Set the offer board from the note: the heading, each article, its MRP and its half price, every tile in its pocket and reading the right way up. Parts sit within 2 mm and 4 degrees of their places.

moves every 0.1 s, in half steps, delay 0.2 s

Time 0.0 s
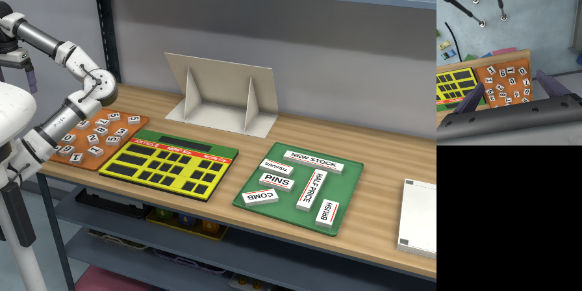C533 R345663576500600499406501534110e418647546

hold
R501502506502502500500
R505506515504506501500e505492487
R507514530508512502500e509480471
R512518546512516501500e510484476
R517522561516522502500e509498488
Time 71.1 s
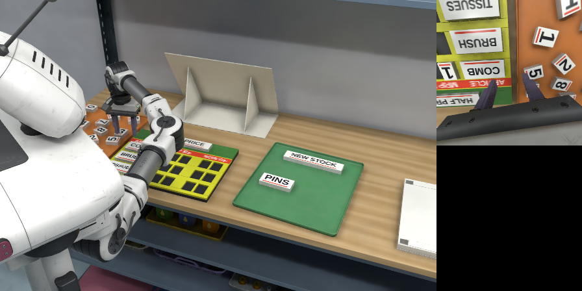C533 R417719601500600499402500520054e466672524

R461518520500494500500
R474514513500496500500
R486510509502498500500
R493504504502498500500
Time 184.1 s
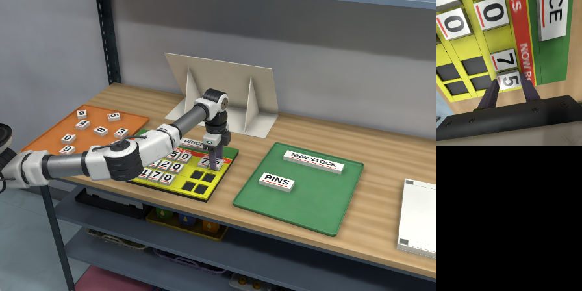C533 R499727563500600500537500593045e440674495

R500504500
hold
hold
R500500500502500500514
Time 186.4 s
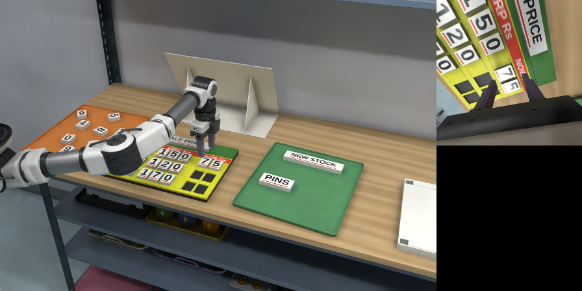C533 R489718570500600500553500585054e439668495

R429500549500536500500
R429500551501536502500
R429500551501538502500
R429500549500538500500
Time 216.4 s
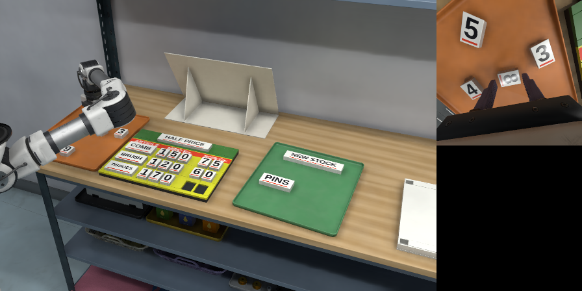C533 R389728624500600500579500439054e428662543

R500506500
hold
hold
R500500500500500500481
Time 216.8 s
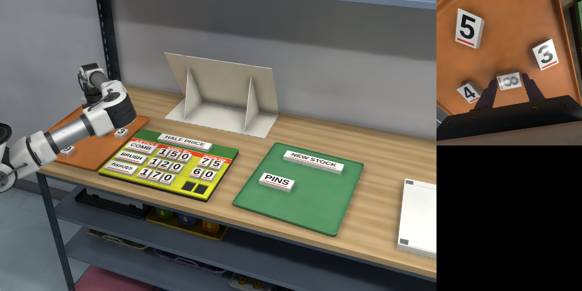C533 R389730624500600500579500439054e428663543

hold
hold
hold
hold
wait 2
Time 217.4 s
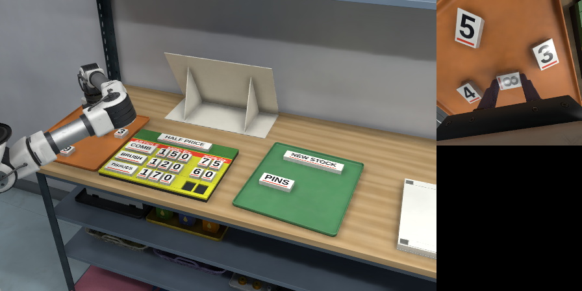C533 R389730624500600500579500439045e428663543

hold
R500492500
R500484500
R500472500
R502466499500498500500
R508464494500496500500
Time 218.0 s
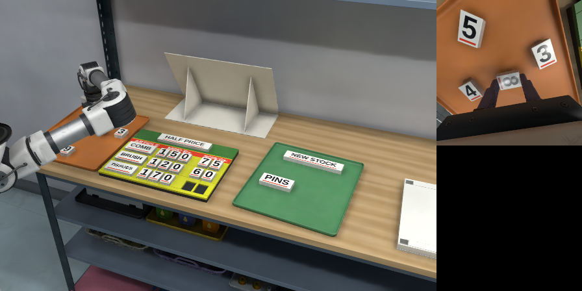C533 R389728624500600500579500439045e428662543

R516468485500492500500
R527476473500484500500
R538484462500478500500
R548490452500470500500
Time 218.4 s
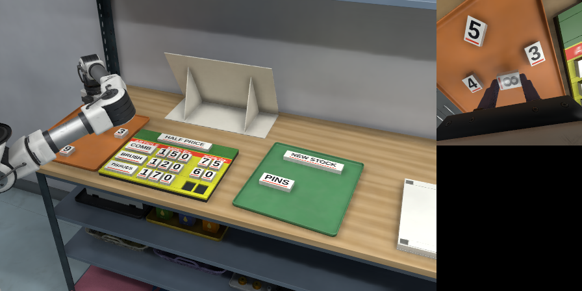C533 R392720621500600500582500443045e428659540

R556494445500466500500
R559498442498464500500
R559500442498464500500
R561502442500464500500
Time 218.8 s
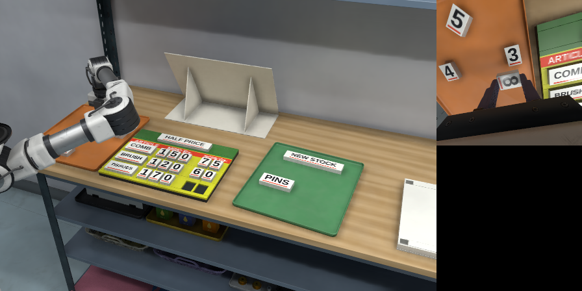C533 R403718611500600500593500464045e434659528

R561500440500464500500
R561500440500464498500
R559500442499464498500
R559500442498464500500
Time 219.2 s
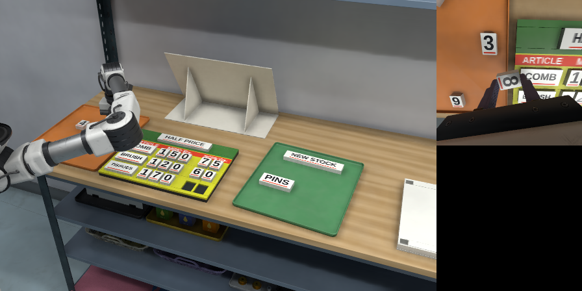C533 R416718598500600500600500491045e438661512

R561500442500466500500
R561500440500466500500
R559500440498464500500e498522438
R561500442498464500500
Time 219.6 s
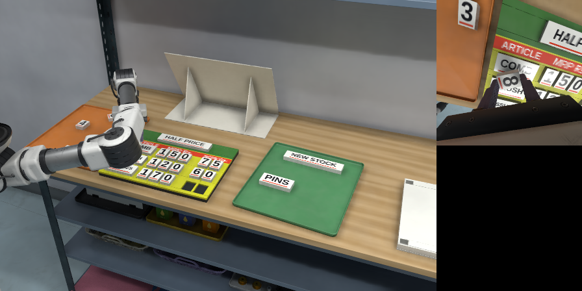C533 R429718585500600501598500517045e439664497

R561500442500464500500
R559500442500464498500
R559500440499464498500
R561500440498464500500
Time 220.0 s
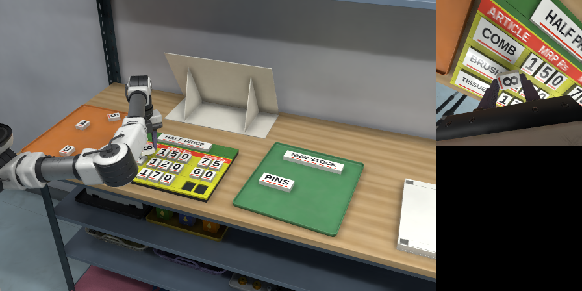C533 R442718572499600500590500544045e438669484

R561500442500464500500
R559500442500464500500
R559500442498464500500
R559500442499464498500
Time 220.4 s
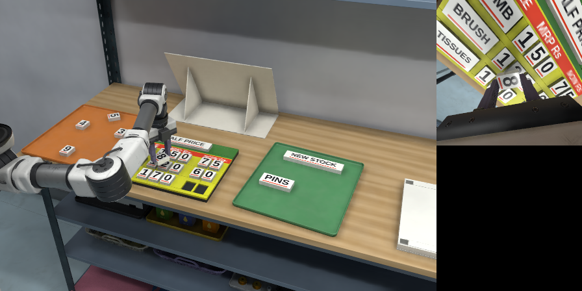C533 R455718559500600500575500567045e435672473

R559502442500464498500
R556504445500466500500
R551506450500470500500
R540510460498476500500
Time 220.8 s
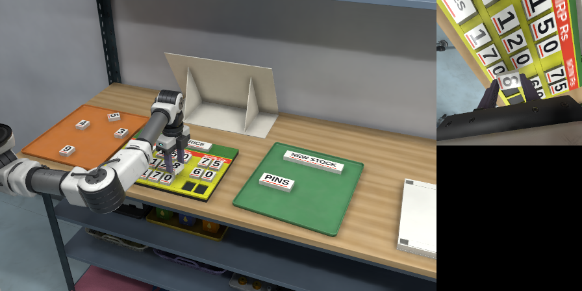C533 R468719546500600500554500584045e433674465

R529512472498482500500
R519510482500490500500
R511508490500494498500
R505508495
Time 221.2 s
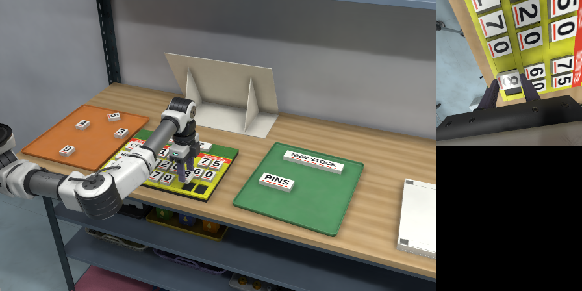C533 R476721538499600500539500592045e431676462

R502508499
R500506500
hold
hold
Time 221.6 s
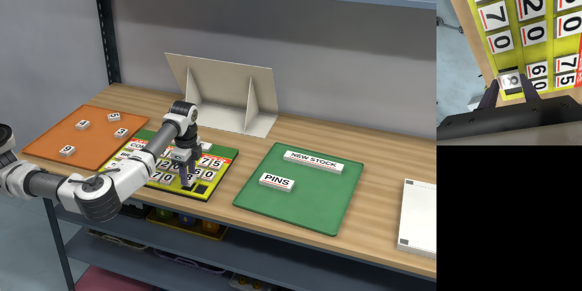C533 R477723537500600500538500593045e431677461

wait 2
R500508502500498500500
R500516502
R500518502
R500514500
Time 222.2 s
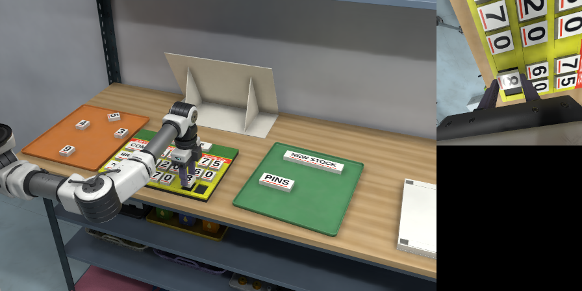C533 R477724538500600500537500593045e431677461

R500512500
R500510500
R500508500
R500506500
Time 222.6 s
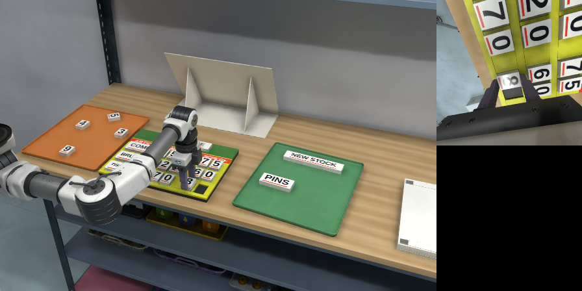C533 R477727538500600500537500593045e431679461

R500504500
hold
hold
R500502500500500500514
R500502500500500500509
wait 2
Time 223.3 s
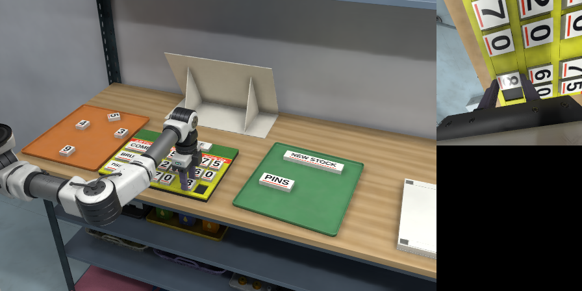C533 R477728538500600500537500593045e431680461

hold
hold
hold
hold
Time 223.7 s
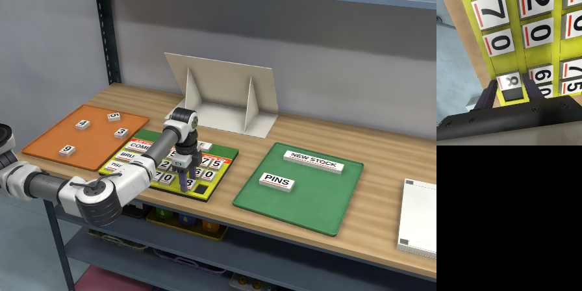C533 R477728538500600500537500593054e431680461

R500492500
R500484500
R500476500
R500470502
R493468511
R485472521500504500500
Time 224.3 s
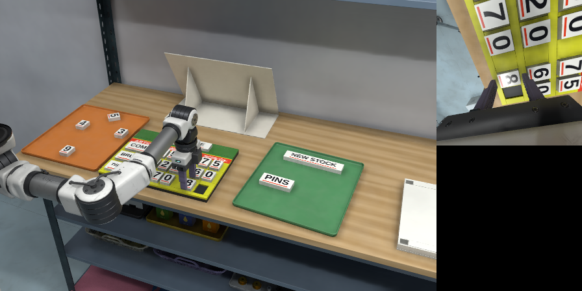C533 R477725538500600500537500593054e431678461

R473478537500508500500
R463484553500512500500
R451490569500516502500
R445496578500518502500
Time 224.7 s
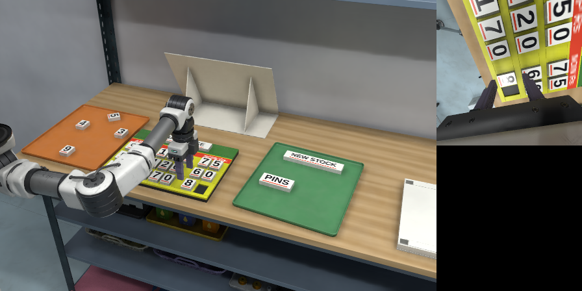C533 R473719542500600500540500592054e432675463

R442498583500518500500e520500554
R441500585502518500500e519500558
R440500583502518500500e517494561
R440500583500518500500
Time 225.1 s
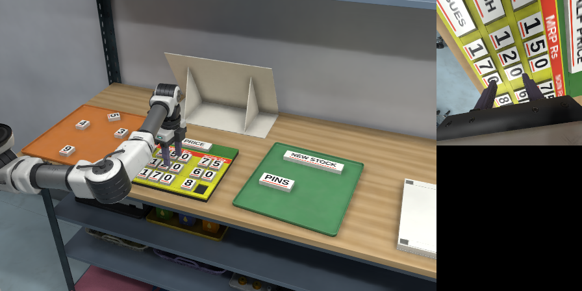C533 R462718559500600499551500586054e436673474

R439500584500518500500
R441500585502518500500
R442500583502518500500
R442500583500518500500
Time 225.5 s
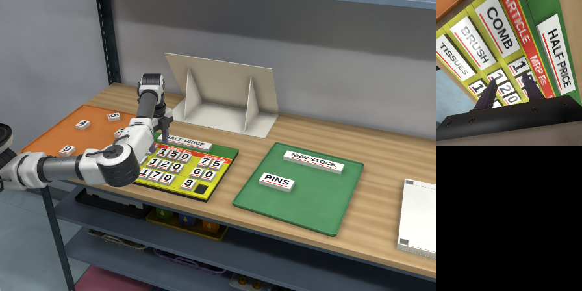C533 R449718577500600499563500578054e439671489

R442500583500518500500
R440500583502518500500
R440500583502518500500
R442500583500518500500
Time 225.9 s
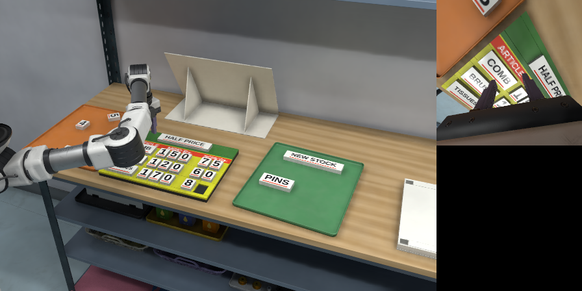C533 R436718595500600499573500568054e440669506

R442500583500518500500
R440500583502518500500
R440502583502518500500
R442504583502520500500
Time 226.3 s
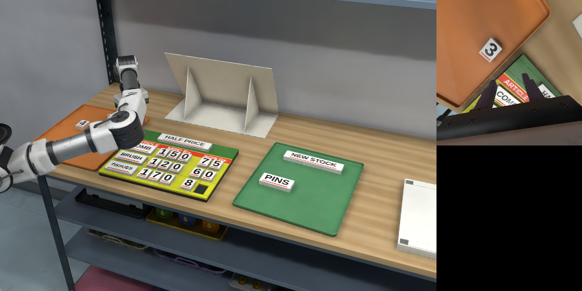C533 R423718613500600499582500557054e436667525

R441508585502520500500
R442512583500518500500
R445514576500516500500
R451516569502514500500
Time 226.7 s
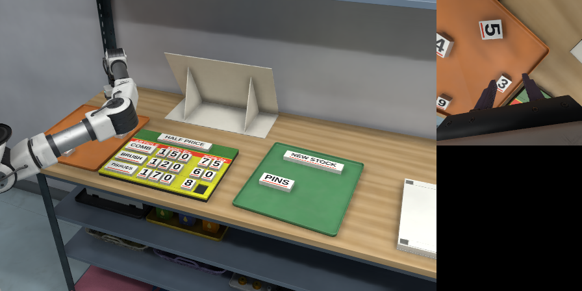C533 R410719632500600500589500545054e429667544

R461516555502512500500
R470514540500510500500
R482510527
R490506516502502500500
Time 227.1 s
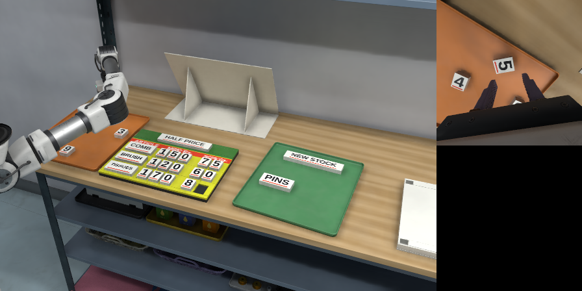C533 R399722647500600500594500534054e419668559

R496502507
hold
R500500500
hold
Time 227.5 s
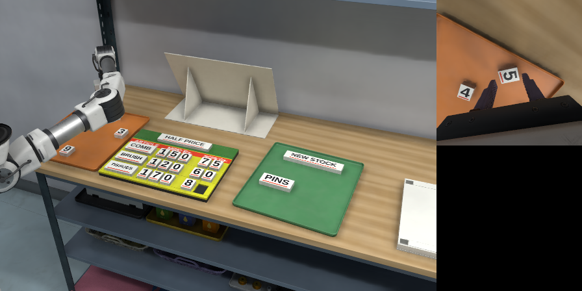C533 R397724651499600500595500532054e416669563

hold
R500510500
R498520500
R500524500
R500524500
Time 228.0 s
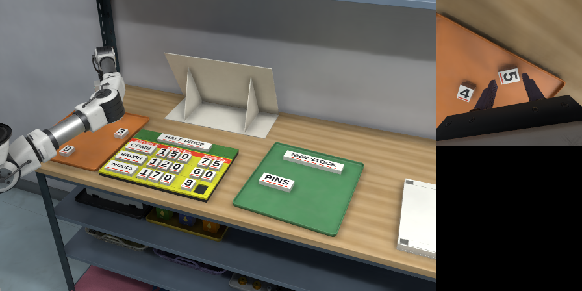C533 R397725651500600500595500532054e416670563

R500520500
R500514500
hold
R500502500
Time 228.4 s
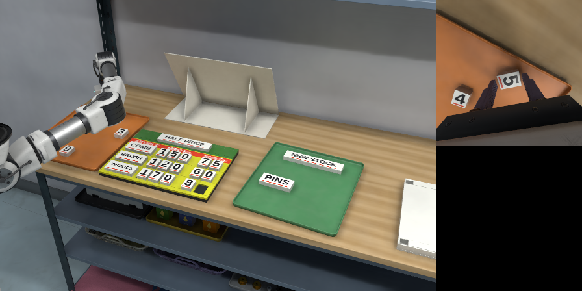C533 R396730651500600500595500532054e417672563

R500500500500502500481
hold
hold
hold
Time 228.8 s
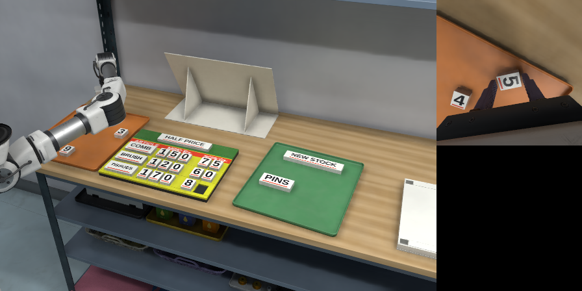C533 R396730651499600500595500531054e417673563

hold
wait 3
R500492500
R500484500
R500472500
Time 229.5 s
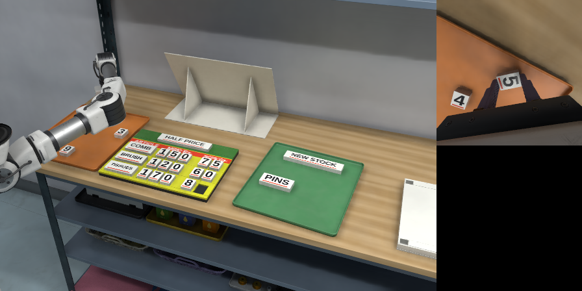C533 R396730651499600500595500531045e417673563

R500466498500498500500
R507466489
R518468477500496500500
R531474462500492500500
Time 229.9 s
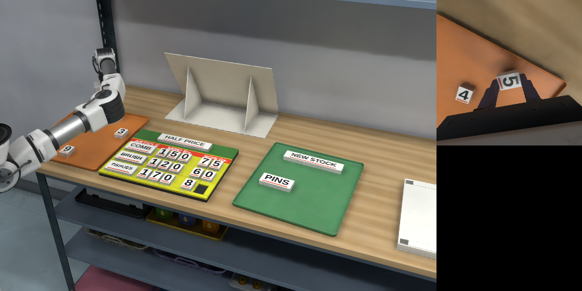C533 R396725651500600500595500532045e416670563

R541484446498488500500e538498449
R553490430498484500500
R562494418500482500500
R567496413500482500500
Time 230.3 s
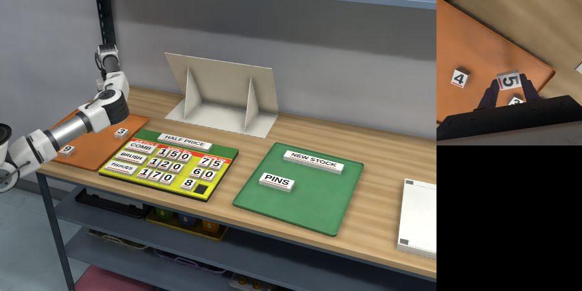C533 R403719643500600500593500537045e422667555

R567500413498482500500
R565502415498482500500
R565500415498482500500
R567500413500482500500
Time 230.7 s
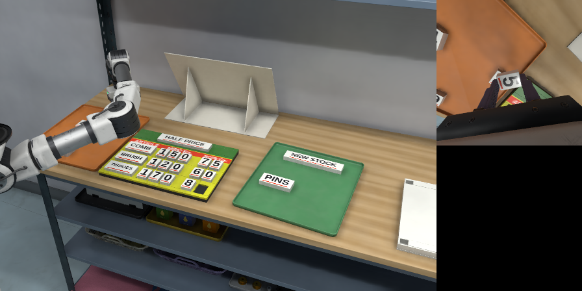C533 R417718624500600500587500549045e433667536

R567502413500482500500
R567500415498482500500
R565500415498482500500
R565500415498482500500
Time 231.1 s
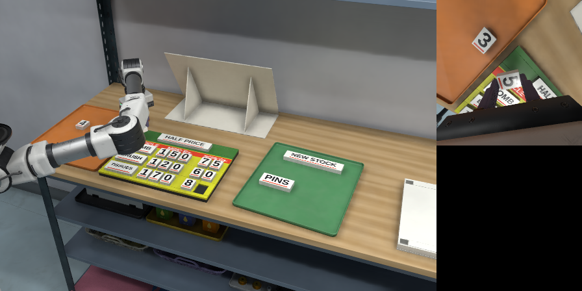C533 R431719605500600501579499561045e439668515

R567500413500482500500
R567500413500482500500
R567500413498482500500
R567500415498482500500
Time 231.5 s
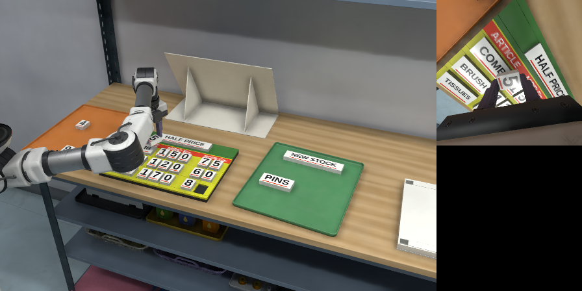C533 R446719586500600501570500571045e440670497

R567500415500482500500
R565500415500482500500
R565500413498482500500
R567500413498482500500
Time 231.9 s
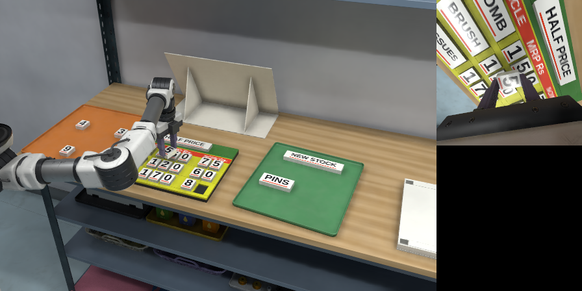C533 R460719568500600501559500581045e438671481

R565500415498482500500e486512456
R562504420500482500500
R556506429500484500500
R544508443499488498500
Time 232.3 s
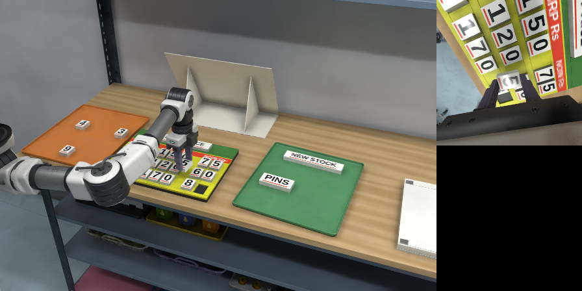C533 R475718549500600500547500588045e434673469

R533512456499492498500
R521512472500494500500
R511510486
R505508495
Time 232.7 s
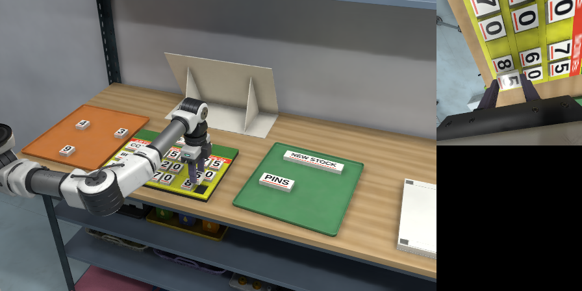C533 R485720536500600500539500592045e432675464

R502508499
R500506500
hold
R500500500
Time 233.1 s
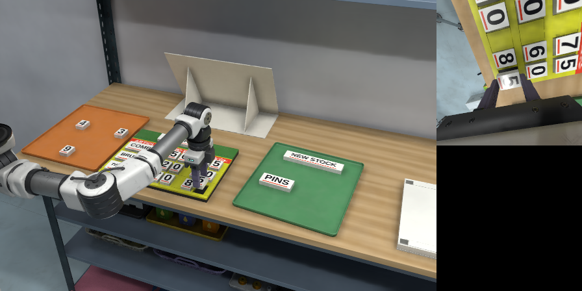C533 R486722534500600500537500593045e432676463

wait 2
R502508500
R502516500
R502516500500498500500
R500514500
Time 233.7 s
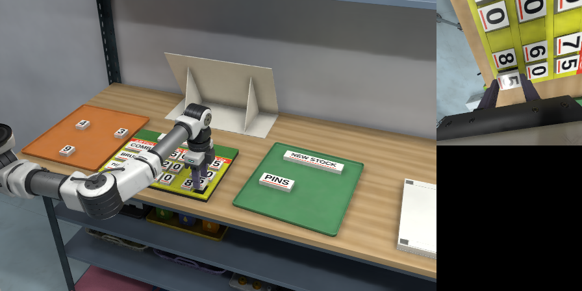C533 R486723534500600500537500593045e432677463

R498512500
R500510500
R500508500
R500508500
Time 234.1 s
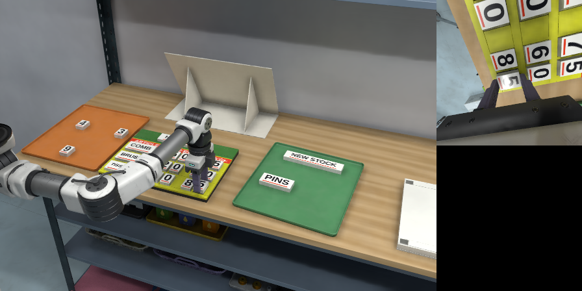C533 R486727534500600500537500593045e432678463

hold
hold
R500500500500500498514
R500500500500500500509
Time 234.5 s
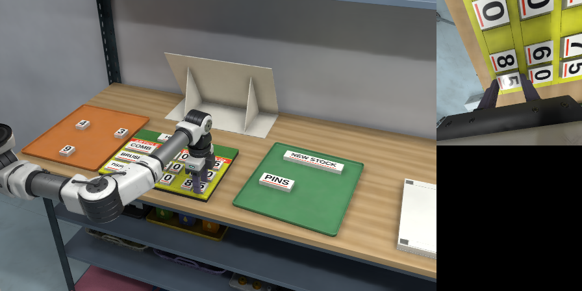C533 R486728534499600500537500593045e432679463

hold
hold
hold
hold
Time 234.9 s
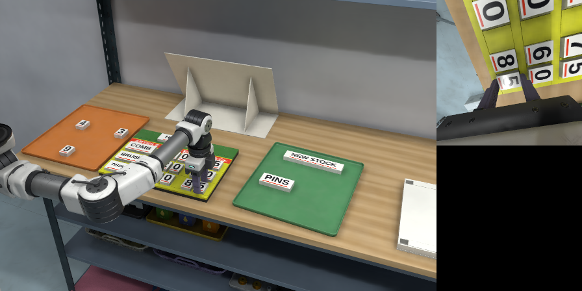C533 R486728534499600500537500593050e432679463

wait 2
R500494500
R500486500
R500472500
R498460501500500500540
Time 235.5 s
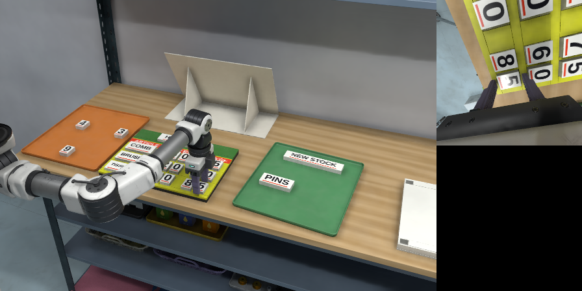C533 R486727534500600500537500593054e432679463

R491444504500500500540
R479432510500500500540
R461426516500500500540e486436497
R446424520500500500540
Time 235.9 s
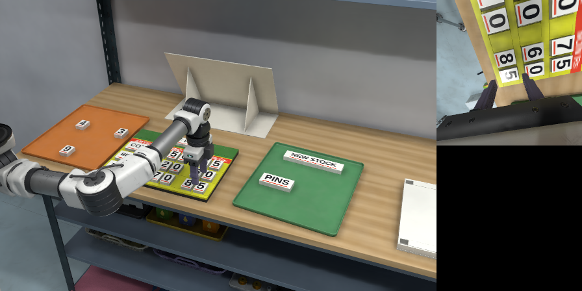C533 R485717534500600500537500593057e432674463

R435426522500500500531
R433432525
R437444524
R446454522
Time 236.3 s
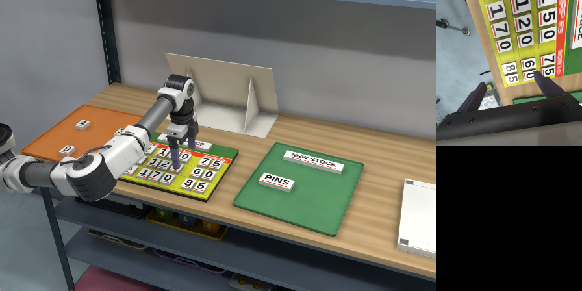C533 R473701539500600500537500593108e429662463

R460466515
R471480510
R484490507
R493496504
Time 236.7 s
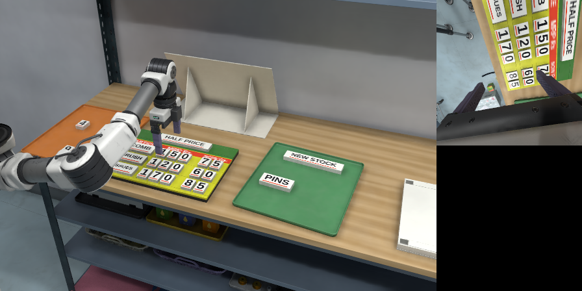C533 R462692543500600500537500593110e427656463

R498498501
hold
hold
hold
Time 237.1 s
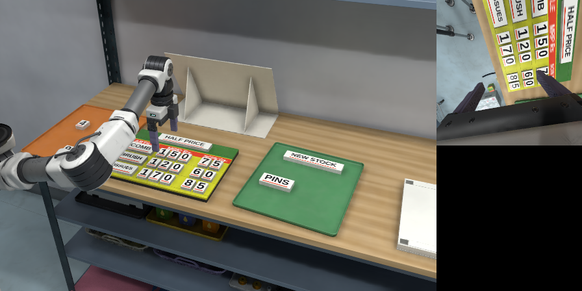C533 R461691544500600500537500593110e427655463

hold
hold
hold
hold
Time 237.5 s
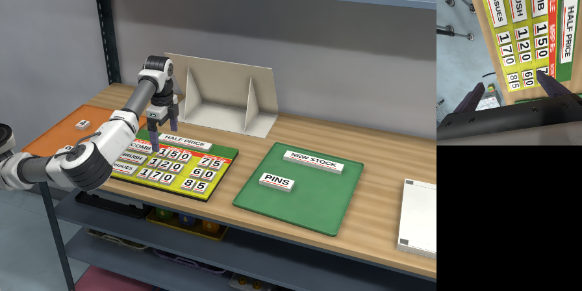C533 R461691544500600500537500593110e427655463

hold
hold
hold
hold
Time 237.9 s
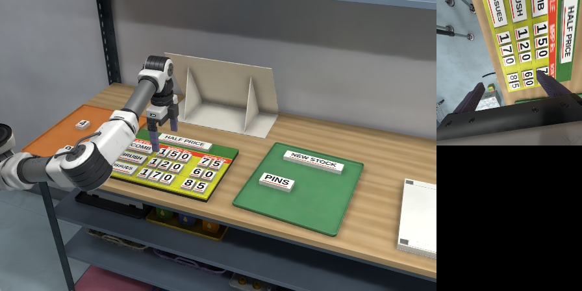C533 R461691544500600500537500593110e427656463

done
